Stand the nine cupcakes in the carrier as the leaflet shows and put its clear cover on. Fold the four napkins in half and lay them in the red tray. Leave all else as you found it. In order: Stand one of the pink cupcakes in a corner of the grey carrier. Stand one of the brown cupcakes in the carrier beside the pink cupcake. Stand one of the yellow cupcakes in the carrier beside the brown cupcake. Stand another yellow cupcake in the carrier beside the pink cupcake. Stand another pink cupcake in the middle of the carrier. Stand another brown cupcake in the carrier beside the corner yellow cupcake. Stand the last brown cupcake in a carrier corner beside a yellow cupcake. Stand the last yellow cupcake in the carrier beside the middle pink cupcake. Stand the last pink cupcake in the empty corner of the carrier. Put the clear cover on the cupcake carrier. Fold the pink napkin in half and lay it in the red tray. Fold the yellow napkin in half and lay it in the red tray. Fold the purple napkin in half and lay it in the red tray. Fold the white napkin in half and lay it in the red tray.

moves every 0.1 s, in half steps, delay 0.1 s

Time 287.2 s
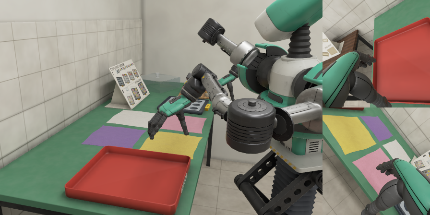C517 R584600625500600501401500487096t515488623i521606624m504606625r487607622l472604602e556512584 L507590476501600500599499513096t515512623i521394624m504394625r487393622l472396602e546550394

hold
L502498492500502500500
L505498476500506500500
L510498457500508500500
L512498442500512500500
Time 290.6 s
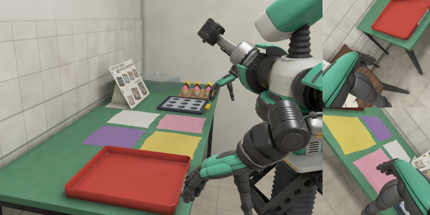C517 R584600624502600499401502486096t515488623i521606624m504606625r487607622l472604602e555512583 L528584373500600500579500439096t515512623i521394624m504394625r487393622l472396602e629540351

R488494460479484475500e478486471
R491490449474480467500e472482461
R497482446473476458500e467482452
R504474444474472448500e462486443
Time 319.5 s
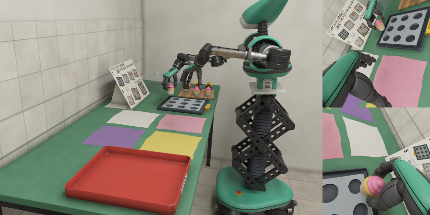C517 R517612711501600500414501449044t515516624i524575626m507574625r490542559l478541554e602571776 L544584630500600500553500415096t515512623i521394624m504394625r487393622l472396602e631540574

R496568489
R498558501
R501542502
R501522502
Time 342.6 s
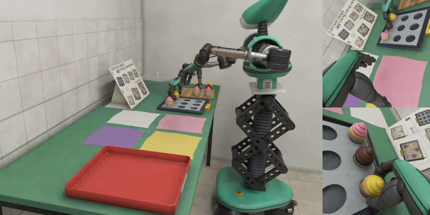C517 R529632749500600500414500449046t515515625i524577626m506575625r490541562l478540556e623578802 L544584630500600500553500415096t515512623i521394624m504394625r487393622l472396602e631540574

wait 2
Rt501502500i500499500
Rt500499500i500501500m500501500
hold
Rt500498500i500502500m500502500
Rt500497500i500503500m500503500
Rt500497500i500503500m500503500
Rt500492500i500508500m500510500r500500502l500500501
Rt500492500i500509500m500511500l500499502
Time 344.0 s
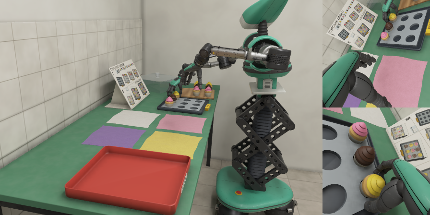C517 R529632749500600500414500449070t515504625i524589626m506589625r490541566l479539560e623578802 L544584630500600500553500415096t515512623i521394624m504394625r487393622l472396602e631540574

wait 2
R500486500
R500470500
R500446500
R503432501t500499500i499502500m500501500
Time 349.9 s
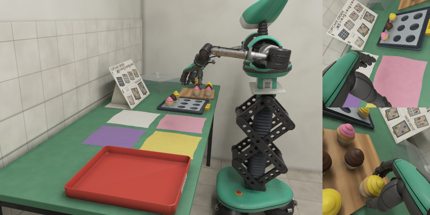C517 R577622827500600500414500449048t515514624i524578625m506576625r490541562l478540556e674548827 L544584630500600500553500415096t515512623i521394624m504394625r487393622l472396602e631539574

R487434461
R480448438
R471470415
R470488404
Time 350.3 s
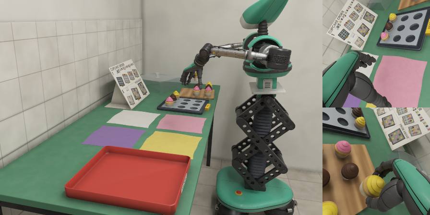C517 R574608818500600500414500449048t515514624i524578625m506576625r490541562l478540556e675545827 L544584630500600500553500415096t515512623i521394624m504394625r487393622l472396602e631539574

R467498396
R467498396i499498500e461532500
R466500397
R467500399
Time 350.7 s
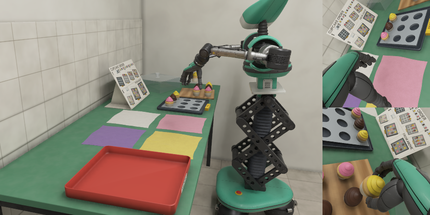C517 R568608801500600500414500449048t515514624i524578625m506576625r490541562l478540556e670550827 L544584630500600500553500415096t515512623i521394624m504394625r487393622l472396602e631540574

R467500396
R468500398
R467500396498500501500
R467498396
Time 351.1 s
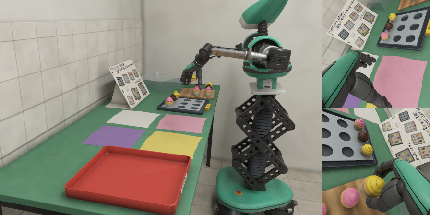C517 R560608778500600500414500449047t515514624i523577625m506576625r490541562l478540556e656561825 L544584630500600500553500415096t515512623i521394624m504394625r487393622l472396602e631540574

R467500396
R467498399e425534467
R467500399e424532461
R467498399e423528455
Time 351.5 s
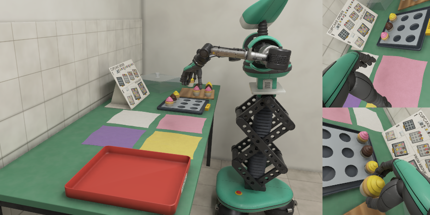C517 R554608757500600500414500449047t515514624i523577625m506575625r490541562l478540556e641569818 L544584630500600500553500415096t515512623i521394624m504394625r487393622l472396602e631540574

R467500396e423528448
R467500396e426524444
R467498396e427520438
R468498398
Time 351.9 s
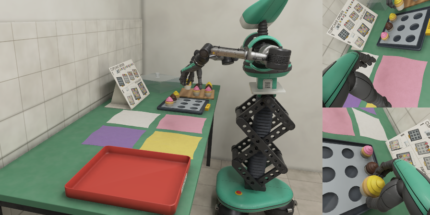C517 R547608736500600500414500449047t515514624i523577625m506575625r490541562l478540556e625574807 L544584630500600500553500415096t515512623i521394624m504394625r487393622l472396602e631540574

R468498398
R468500398
R468506401
R470514409
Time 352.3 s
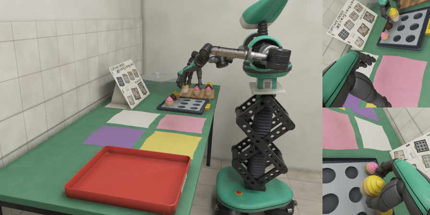C517 R541608718500600500414500449047t515514624i523577625m506575625r490541562l478540556e615576796 L544584630500600500553500415096t515512623i521394624m504394625r487393622l472396602e631540574

R477532430
R485552455
R495566480e503520482
R499566494t499503500i501499500m500497499e508520493
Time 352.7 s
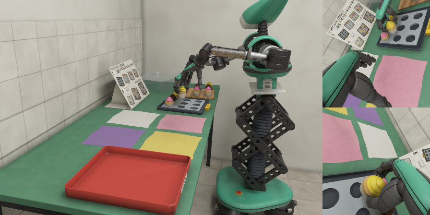C517 R536614703500600501414501449047t515514624i523577625m506575625r490541562l478540556e609578783 L544584630500600500553500415096t515512623i521394624m504394625r487393622l472396602e631540574

R501558502e511518498
R501548502
R498534501
R500530500
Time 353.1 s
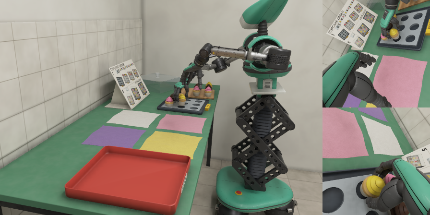C517 R536626703500600500414500449047t515514624i524577625m506575625r490541562l478540556e610582782 L544584630500600500553500415096t515512623i521394624m504394625r487393622l472396602e631540574

R500524500
R501522502
R503514501
hold
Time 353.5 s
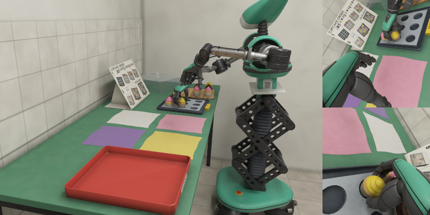C517 R536631703500600500414500449047t515514624i524577625m506575625r490541562l478540556e611584781 L544584630500600500553500415096t515512623i521394624m504394625r487393622l472396602e631540574

Rt501504500m500498500
R500500500
hold
Rt500501500m500499500
Rt499500500m500500499
Rt500499500i500501500m500501500
Rt500498500i500502500m500502500
Rt500497500i500503500m500503500
Rt500497500i500504500m500503500
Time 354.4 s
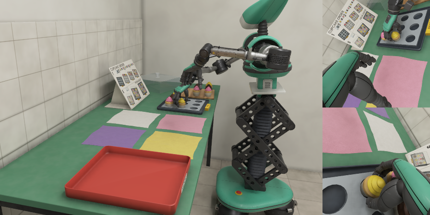C517 R536632703500600500414500449051t514512624i524579625m506577625r490541562l478540556e612584781 L544584630500600500553500415096t515512623i521394624m504394625r487393622l472396602e631540574

Rt500492500i500509500m500510500r500500502l500500501
Rt501492500i500510500m500512500l500499502
Rl500499503
Ri499504500m500505500r500500502
Rr500500502
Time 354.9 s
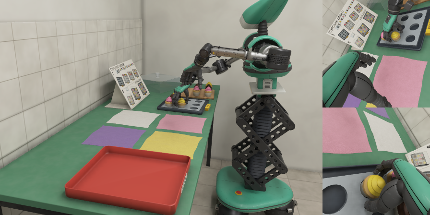C517 R536632703500600500414500449070t515504624i524589625m506589625r490540564l478539558e612584781 L544584630500600500553500415096t515512623i521394624m504394625r487393622l472396602e631540574

Rl501500501
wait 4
R500486500
R500472500
R500450500
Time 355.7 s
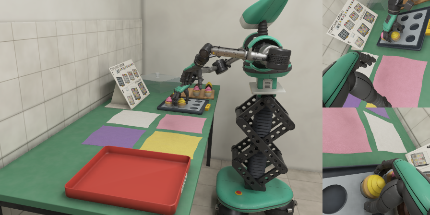C517 R536630703500600500414500449071t515504624i523590625m506590625r490540566l479539560e611583781 L544584630500600500553500415096t515512623i521394624m504394625r487393622l472396602e631540574

R501438502
R503426510
R510426524
R523444551
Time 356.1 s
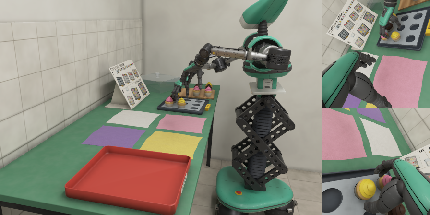C517 R536620703500600500414500449071t515504624i523590625m506590625r490540566l479539560e610580783 L544584630500600501553500415096t515512623i521394624m504394625r487393622l472396602e631540574

R533468576e533484569
R540490592
R540496597
R542500596
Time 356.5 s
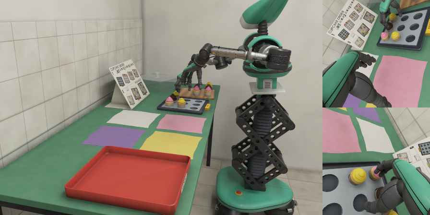C517 R542612716499600500414499449071t515504624i523590625m506590625r490540566l479539560e616577795 L544584630500600501553500415096t515512623i521394624m504394625r487393622l472396602e631540574

R542500596
R542500596
R540500597
R540500597
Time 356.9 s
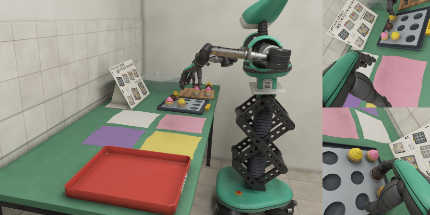C517 R551612738499600500414499449071t515504624i523590625m506590625r490540566l479539560e634574813 L544584630500600501553500415096t515512623i521394624m504394625r487393622l472396602e631540574

R540500597
R540500597e579454549
R539500595
R542500596
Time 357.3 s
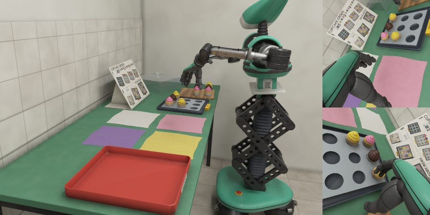C517 R559612758499600500414499449071t515504624i523590625m506590625r490540566l479539560e650565822 L544584630500600501553500415096t515512623i521394624m504394625r487393622l472396602e631540574

R541500594
R540506592
R535518584
R525538559
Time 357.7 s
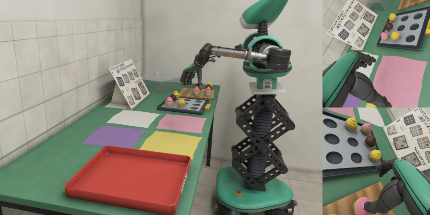C517 R567612774499600500414499449071t515504624i523590625m506590625r490540566l479539560e662558826 L544584630500600501553500415096t515512623i521394624m504394625r487393622l472396602e631540574

R514556531502500499500
R504566511
R499564503
R500550500
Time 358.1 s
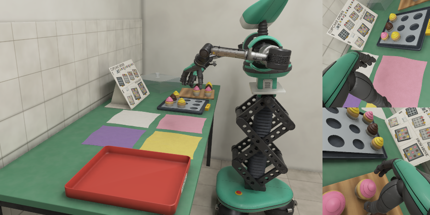C517 R570622782500600500414500449071t515504624i523590625m506590625r490540566l479539560e667556827 L544584630500600501553500415096t515512623i521394624m504394625r487393622l472396602e631540574

R500536500
R500520500
hold
R500500500
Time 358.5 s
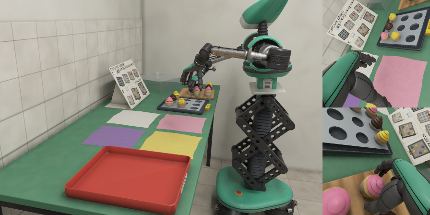C517 R570630782500600500414500449071t515504624i523590625m506590625r490540566l479539560e665559826 L544584630500600500553500415096t515512623i521394624m504394625r487393622l472396602e631540574

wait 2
Rt500506500i500494500m500495500
hold
Rt500506500i500494500m500495500
Rt500505500i500494500m500495500
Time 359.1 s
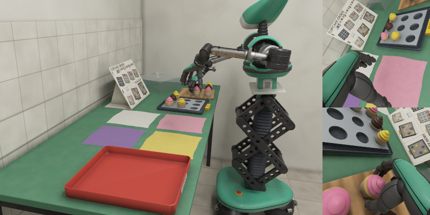C517 R570631782500600500414500449062t515508624i523585625m506586625r490540566l479539560e665559826 L544584630500600500553500415096t515512623i521394624m504394625r487393622l472396602e631540574

Rt500505500i500495500m500495500
Ri500495500m500495500
Rt500504500i500495500m500495500
Rt500499500i500500501m500496500
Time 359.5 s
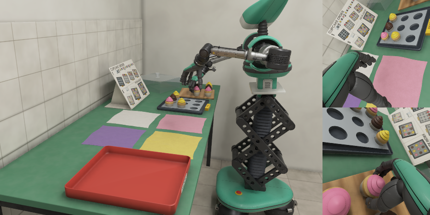C517 R570630782500600500414500449052t515512624i524580625m506580625r490540566l479539560e665559826 L544584630500600500553500415096t515512623i521394624m504394625r487393622l472396602e631540574

Ri500501500m500496500
Rm500496500
Rt500501500i500499499m500501500
Rt500505500i500497500m501500500r500500499l500500499
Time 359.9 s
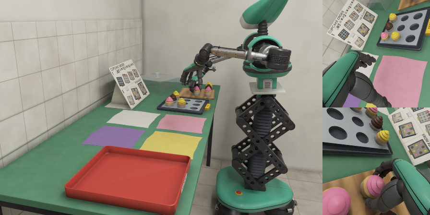C517 R570630782500600500414500449052t515511624i524580625m506576625r490540566l479539560e665559826 L544584630500600500553500415096t515512623i521394624m504394625r487393622l472396602e631540574

Rr500500498l500500498
Rm500499500r500500497l500500497
Rt500504500i500498500m499498500
Rr500501498
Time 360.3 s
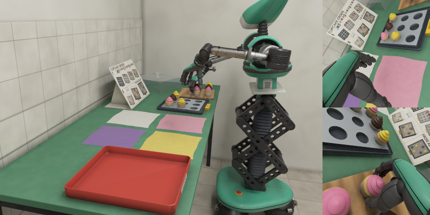C517 R570630782500600500414500449050t515513624i524579625m506577625r490540563l479539557e665559826 L544584630500600500553500415096t515512623i521394624m504394625r487393622l472396602e631540574

Rl500501499
R500498500i500498500
R500488500
R500472500
R500452500
R501438497
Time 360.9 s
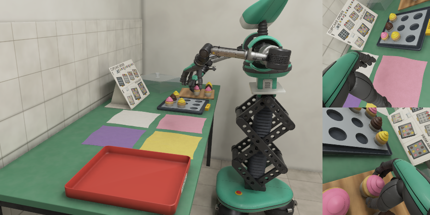C517 R570627782500600500414500449049t515513624i524578625m506577625r490541562l478540556e666557826 L544584630500600500553500415096t515512623i521394624m504394625r487393622l472396602e631540574

R500428496
R495424487t500504500i500497500m500498500
R484434465
R472448440
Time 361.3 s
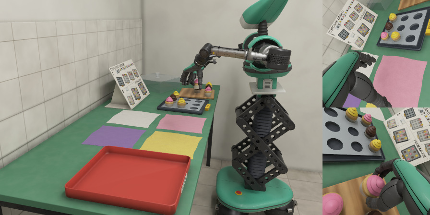C517 R570615781500600500414500449048t515514624i524578625m506576625r490541562l478540556e667554827 L544584630500600500553500415096t515512623i521394624m504394625r487393622l472396602e631540574

R462470418e433538488
R457488407
R455498403
R454500402
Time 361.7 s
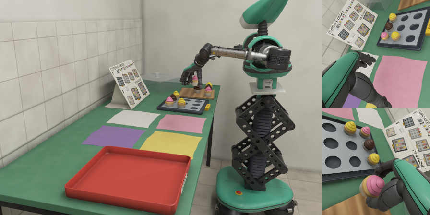C517 R563608767500600500414500449048t515514625i524577626m506576625r490541562l478540556e655561825 L544584630500600500553500415096t515512623i521394624m504394625r487393622l472396602e631540574

R456498401498500501500
R457498402
R457500402
R455500403e420522442
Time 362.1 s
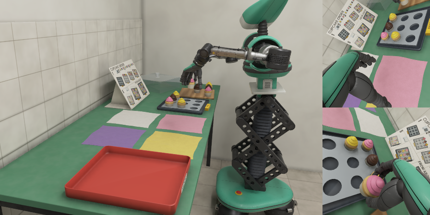C517 R554608747500600500414500449047t515514625i524577626m506576625r490541562l478540556e637570816 L544584630500600500553500415096t515512623i521394624m504394625r487393622l472396602e631540574

R456506405e424516438
R460514412e434516439
R470534432
R482552457
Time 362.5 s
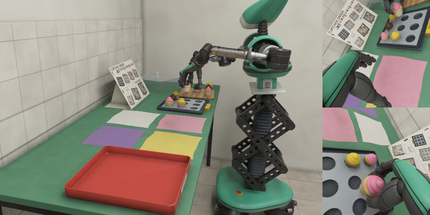C517 R545609728500600500414500449047t515514625i524577626m506576625r490541562l478540556e622574804 L544584630500600500553500415096t515512623i521394624m504394625r487393622l472396602e631540574

R492564482t501504499i499497499m501498499
R497566495
R500558500
R501548502
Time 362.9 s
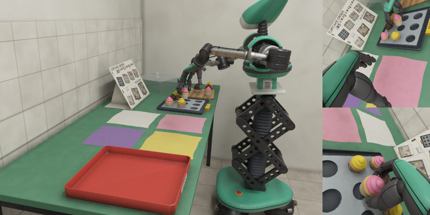C517 R542622722500600500414500449046t515515624i524576625m507575625r490541562l478540556e621581798 L544584630500600500553500415096t515512623i521394624m504394625r487393622l472396602e631540574

R501536502
R501530502
R500524500
R502522499
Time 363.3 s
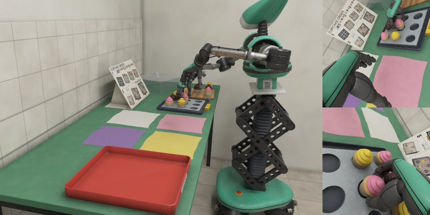C517 R542630723500600500414500449046t516515624i523576625m507575625r490541562l478540556e622583797 L544584630500600501553500415096t515512623i521394624m504394625r487393622l472396602e631540574

hold
R501504502
hold
hold
R500500500
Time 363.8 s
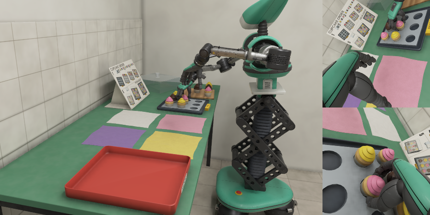C517 R543632723500600500414500449045t516515624i523576625m507575625r490541562l478540556e622584797 L544584630500600501553500415096t515512623i521394624m504394625r487393622l472396602e631540574

hold
hold
hold
R499502498
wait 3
Rt500502500i500499500
Rt501500500i501500500m500499500
Rt500499500i500501500m500501500
Rt500498500i500502500m500502500
Rt500498500i499503500m500503500
Rt500497500i500503500m500504500
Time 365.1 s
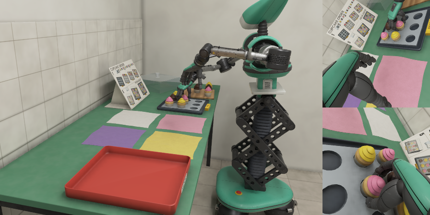C517 R542632722500600500414500449050t516512624i523578625m507577625r490541562l478540556e622584797 L544584630500600500553500415096t515512623i521394624m504394625r487393622l472396602e631540574

Rt500492500i500509500m500510500r500500502l500500501
Rt500491500i500511500m500512500l500499502
Rl500499503
Rr500500502
hold
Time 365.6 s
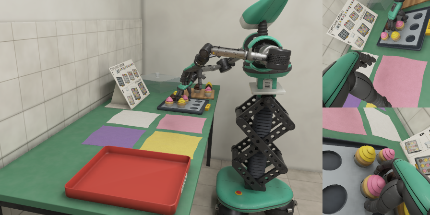C517 R542632722500600500414500449069t515504624i523588625m507588625r490541564l478539558e622584797 L544584630500600500553500415096t515512623i521394624m504394625r487393622l472396602e631540574

Rm499501501r500499501
Rr500499501
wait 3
R500486500
R500470500
R500450500
